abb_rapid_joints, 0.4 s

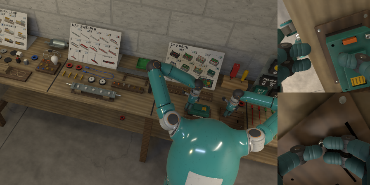R joints 97 68 -80 121 -91 79 -71, 416 -173 18, 1 1 -100, 82 -57 0, 0, tips 0 -10 129, 12 8 130, -12 6 130. L joints 131 63 -99 132 -72 69 68, 337 106 108, 0 0 -100, 93 -37 0, 33, tips 0 26 129, 12 -24 131, -12 -24 131. Torso joints 438. Base. Camera -786 299 1485, 64 10 -76, 22 -97 6
T_ROB_R: MoveAbsJ [96.8,68.0,-79.8,121.0,-91.2,78.7,-70.7], vmax, fine, tool0;
T_ROB_R: g_MoveTo 0.3;
T_ROB_R: Set_thumb [0.0,-10.4,129.0];
T_ROB_R: Set_index [11.5,7.6,130.5];
T_ROB_R: Set_middle [-11.5,6.4,130.3];
T_ROB_L: MoveAbsJ [131.4,63.1,-98.7,132.4,-72.3,69.0,68.4], vmax, fine, tool0;
T_ROB_L: g_MoveTo 33.0;
T_ROB_L: Set_thumb [0.0,26.1,129.2];
T_ROB_L: Set_index [11.5,-24.0,130.6];
T_ROB_L: Set_middle [-11.5,-24.1,130.7];
Set_torso [438.4];
Set_base [0.0,0.0,0.0];

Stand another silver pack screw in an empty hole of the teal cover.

T_ROB_R: MoveAbsJ [98.6,68.4,-80.8,121.4,-90.2,78.4,-70.6], vmax, fine, tool0;
T_ROB_R: g_MoveTo 0.0;
T_ROB_R: Set_thumb [0.0,-9.5,128.9];
T_ROB_R: Set_index [11.5,5.3,130.5];
T_ROB_R: Set_middle [-11.5,6.3,130.3];
T_ROB_L: MoveAbsJ [131.7,63.2,-98.5,132.5,-72.1,69.1,68.5], vmax, fine, tool0;
T_ROB_L: g_MoveTo 33.7;
T_ROB_L: Set_thumb [0.0,26.0,129.3];
T_ROB_L: Set_index [11.5,-24.3,130.7];
T_ROB_L: Set_middle [-11.5,-24.3,130.7];
Set_torso [437.2];
Set_base [0.0,0.2,0.0];
